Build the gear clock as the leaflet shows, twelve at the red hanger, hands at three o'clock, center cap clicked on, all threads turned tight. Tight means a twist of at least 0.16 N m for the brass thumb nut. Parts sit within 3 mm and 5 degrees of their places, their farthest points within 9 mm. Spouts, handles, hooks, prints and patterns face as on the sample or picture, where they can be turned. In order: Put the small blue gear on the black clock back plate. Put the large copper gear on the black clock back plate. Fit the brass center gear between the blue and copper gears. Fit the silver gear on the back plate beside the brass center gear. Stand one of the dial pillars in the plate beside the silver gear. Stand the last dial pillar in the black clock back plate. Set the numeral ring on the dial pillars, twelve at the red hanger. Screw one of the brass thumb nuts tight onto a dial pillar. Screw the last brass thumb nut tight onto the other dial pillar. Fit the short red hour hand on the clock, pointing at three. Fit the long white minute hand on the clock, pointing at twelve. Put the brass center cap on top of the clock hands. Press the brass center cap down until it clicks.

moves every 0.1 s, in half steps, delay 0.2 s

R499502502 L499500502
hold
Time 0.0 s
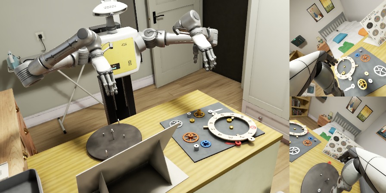C529 R443622504500600500543500410104t509490633i525612635m507613635r489613631e350597509 L556618536500600500457500590104t509510633i525388635m507387635r489387631e585613627

Rr500489501
Rr499455493
Ri501500500r499437468
Rr500445443
Rr501474449
hold
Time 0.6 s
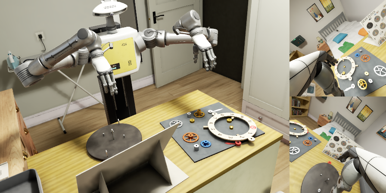C529 R443622504500600500543500410104t509490633i525612635m507613635r488557613e350597509 L556618536500600500457500590104t509510633i525388635m507387635r489387631e585613627

hold
Rr500500497
B500503500
B502512502
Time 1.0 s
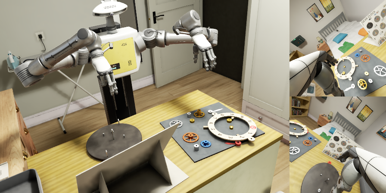C529 R443622504500600500543500410104t509490633i526612635m507613635r489543573e350597509 L556618536500600500457500590104t509510633i525388635m507387635r489387631e585613627

B503524504
B505535505
B506545506
B507554508
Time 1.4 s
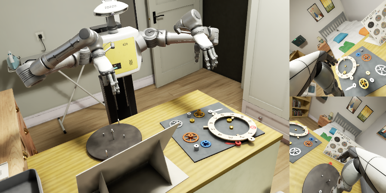C529 R452622506500600501544500410104t509490633i526612635m507613635r489543571e361597511 L565618540500600500456500590104t509510633i525388635m507387635r489387631e594613631

B508561509
B508564509
L498502504 B508566510
B508566510
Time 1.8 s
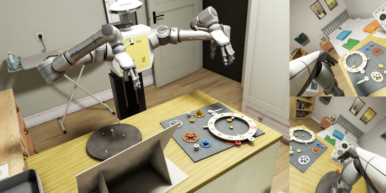C529 R476622514500600500546500411104t509490633i526612635m507613635r489543571e387597517 L588618550500600500454500589104t509510633i525388635m507387635r489387631e618613643

R496500503 B508564510
B508559509
B507551508
B506543506
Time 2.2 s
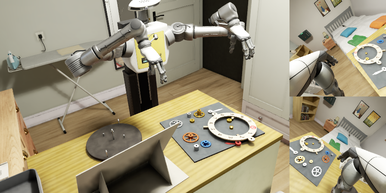C529 R507622524500600500548500413104t509490633i526612635m507613635r489543571e417597525 L618619564500600500452500587104t509510633i525388635m507387635r489387631e643613657

B504533505
B503522503
hold
hold
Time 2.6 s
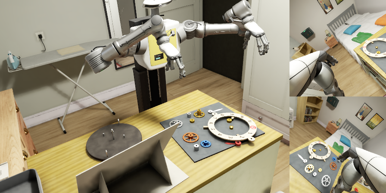C529 R525622531499600500550500413104t509490633i526612635m507613635r489543571e432597529 L635619572500600500450500587104t509510633i525388635m507387635r489387631e657613665

hold
hold
hold
hold
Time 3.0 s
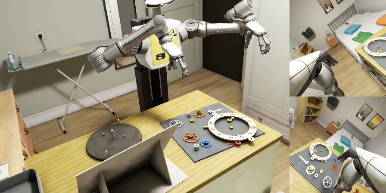C529 R525622531500600500550500413104t509490633i526612635m507613635r489543571e433597529 L635618572500600500450500587104t509510633i525388635m507387635r489387631e658613665

hold
hold
hold
R506502479500502500500t501505501i500496501m500497500 L507502521
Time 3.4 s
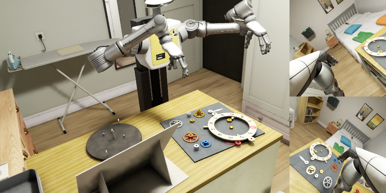C529 R526622531500600500550500413104t509490633i526612635m507613635r489543571e433597529 L636619573500600500450500587104t509510633i525388635m507387635r489387631e658613665

R517502453500506500500t501508501i500493501m500493500 L521502544
R525506432498512499500t502511500i500490500m500490500 L535504564
R530508417498520499500t502511500i500490500m500489500 L544508578
R532514404498528499500t502510500i500491499m500489500 L548514587
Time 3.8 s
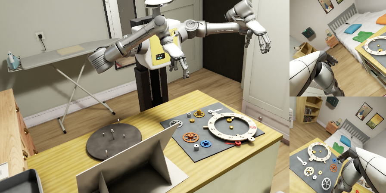C529 R528622524500600501547501412095t510496634i526606636m506608635r489543571e435598528 L639619578500600500450500587104t509510633i525388635m507387635r489387631e659612675

R534520401498530499500t502509500i500491500m500489500 L548522588
R535528399498532499500t502510500i500490500m500489500 L546534588
R533536402498532499500t502511500i500489500m500489500 L543546580
R531546406496532498500t502510500i500489500m500489500 L533556563
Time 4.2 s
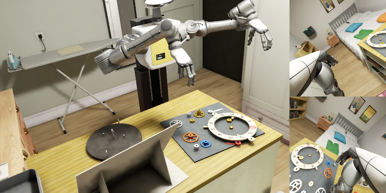C529 R535625504500600501530501404069t512509634i526594635m506594635r489543571e445600526 L649622596500600500450500587104t509510633i525388635m507387635r489387631e656609701

R530554408496532498500t502510500i500489500m500489500 L522562545e482514558
R527566415496532500500t501509500i500489500m500489500 L512556526
R525578423496532500500t501509500i500494500m500495500 L504546513
R520588436496532498500t500502500i500494500m500495500e561540499 L500526504e501508498
